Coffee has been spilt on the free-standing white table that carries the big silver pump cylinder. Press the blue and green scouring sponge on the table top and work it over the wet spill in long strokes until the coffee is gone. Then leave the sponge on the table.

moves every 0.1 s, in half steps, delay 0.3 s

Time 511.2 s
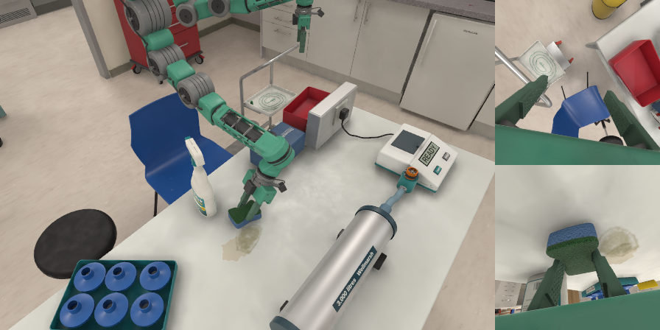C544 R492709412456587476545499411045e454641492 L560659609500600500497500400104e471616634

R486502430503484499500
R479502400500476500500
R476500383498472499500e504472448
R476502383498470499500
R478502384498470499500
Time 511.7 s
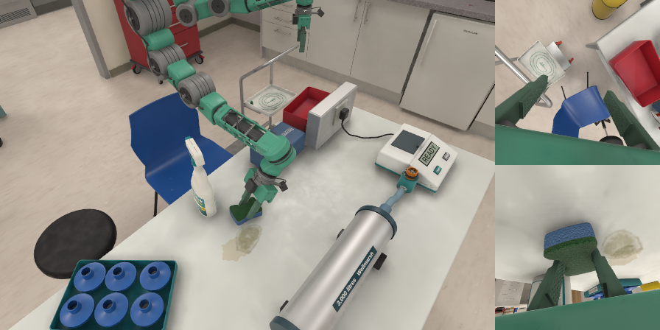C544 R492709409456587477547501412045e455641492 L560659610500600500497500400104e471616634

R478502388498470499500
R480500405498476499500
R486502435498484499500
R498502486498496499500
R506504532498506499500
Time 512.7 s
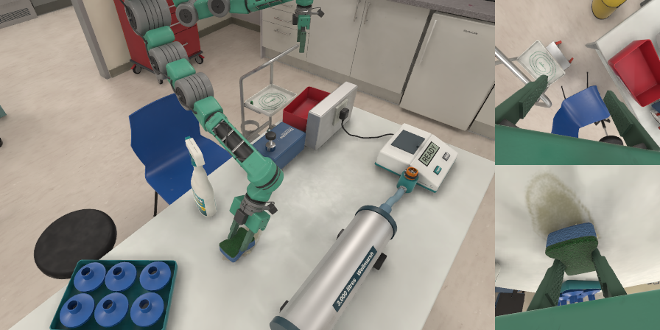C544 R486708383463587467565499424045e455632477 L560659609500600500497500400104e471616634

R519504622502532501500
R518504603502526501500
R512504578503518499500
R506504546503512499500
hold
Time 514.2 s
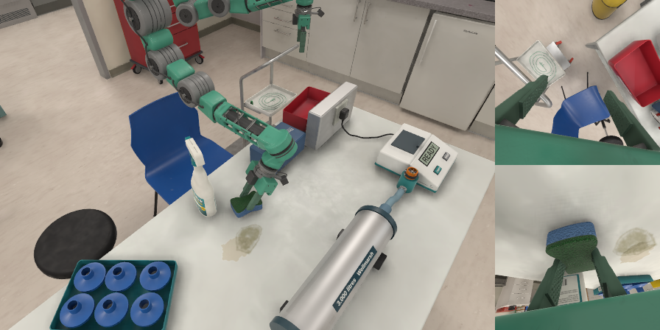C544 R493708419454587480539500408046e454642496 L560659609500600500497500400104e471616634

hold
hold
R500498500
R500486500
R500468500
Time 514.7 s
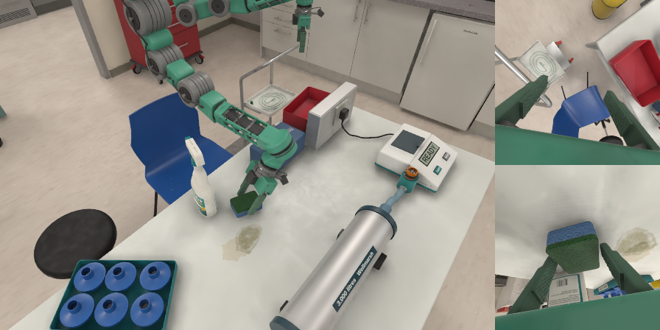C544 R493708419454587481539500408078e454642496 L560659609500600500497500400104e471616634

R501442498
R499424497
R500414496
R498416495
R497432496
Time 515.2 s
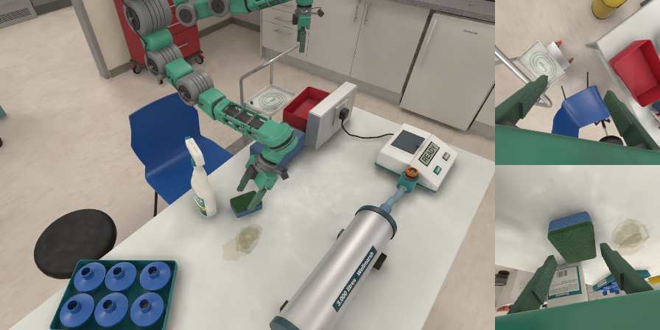C544 R493700419454587480539500408078e453641497 L560659609500600500497500400104e471616634

R497452496
R498478499
hold
hold
hold
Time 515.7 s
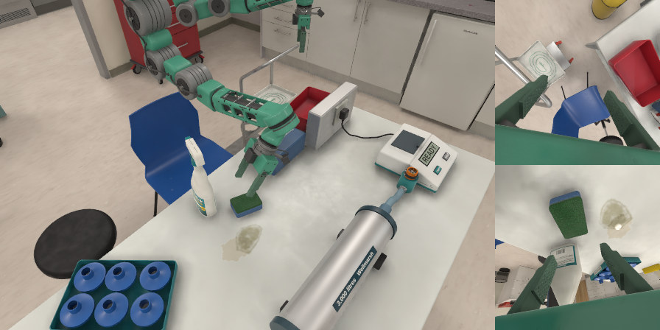C544 R492683419454587481539500408078e453635496 L560659609500600500497500400104e471616634

hold
hold
hold
hold
hold
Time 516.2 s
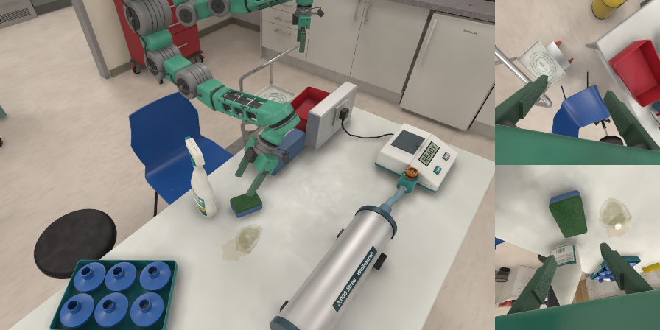C544 R493683418454587481539500408078e453634496 L560659609500600500497500400104e471616634

hold
hold
hold
hold
hold
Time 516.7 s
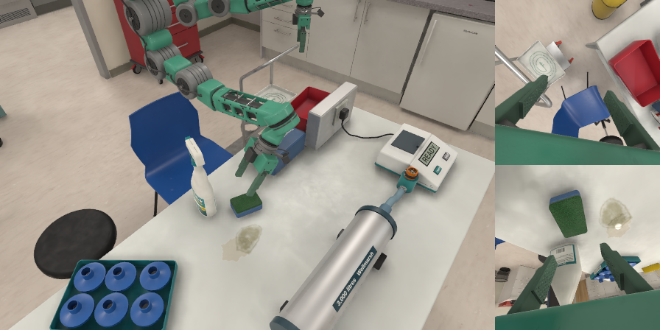C544 R493683418454587481539500408078e453634496 L560659609500600500497500400104e471616634

hold
hold
hold
hold
hold
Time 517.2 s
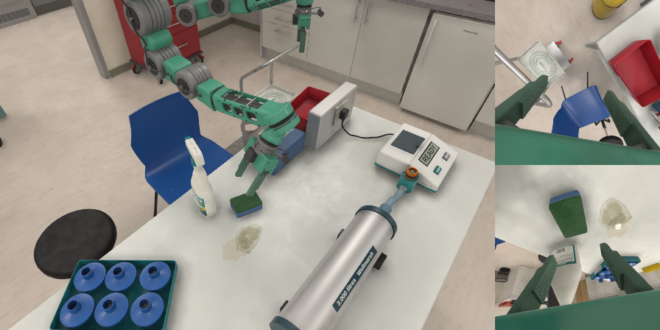C544 R493683418454587481539500408078e453634496 L560659609500600500497500400104e471616634

done
